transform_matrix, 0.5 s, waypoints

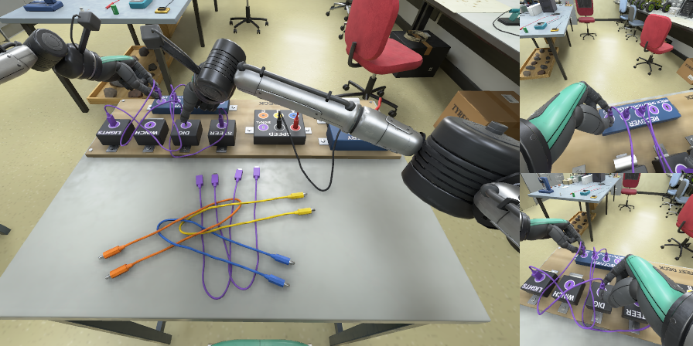R 601 167 79, 3 56 -83, 100 -9 -2, 2, tips 14 34 124, 16 58 126, 7 45 63, -10 43 56, -22 42 51. L 716 274 64, 4 -60 -80, -100 -8 2, 2, tips 13 -34 124, 16 -58 126, 7 -45 63, -10 -43 56, -22 -42 51. Base. Head 0 40. Camera 163 0 398, 64 0 -77, 0 -100 0
right matrix: 0.085 0.996 0.032 0.601 0.824 -0.089 0.560 0.167 0.561 -0.021 -0.828 0.079; gripper: 0.002; thumb: 0.014 0.034 0.124; index: 0.016 0.058 0.126; middle: 0.007 0.045 0.063; ring: -0.010 0.043 0.056; little: -0.022 0.042 0.051
left matrix: 0.077 -0.996 0.035 0.716 -0.792 -0.082 -0.605 0.274 0.605 0.018 -0.796 0.064; gripper: 0.002; thumb: 0.013 -0.034 0.124; index: 0.016 -0.058 0.126; middle: 0.007 -0.045 0.063; ring: -0.010 -0.043 0.056; little: -0.022 -0.042 0.051
base: 0.000 0.000 0.000
head: 0.000 0.697

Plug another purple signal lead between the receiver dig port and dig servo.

right matrix: 0.092 0.995 0.031 0.600 0.823 -0.093 0.560 0.168 0.561 -0.026 -0.828 0.071; gripper: 0.000; thumb: 0.016 0.045 0.121; index: 0.018 0.049 0.123; middle: 0.007 0.045 0.064; ring: -0.010 0.042 0.056; little: -0.022 0.042 0.052
left matrix: 0.084 -0.996 0.036 0.716 -0.789 -0.089 -0.608 0.274 0.608 0.023 -0.793 0.056; gripper: 0.000; thumb: 0.015 -0.044 0.121; index: 0.017 -0.049 0.123; ring: -0.011 -0.043 0.056
base: 0.000 -0.001 0.000
head: 0.003 0.695
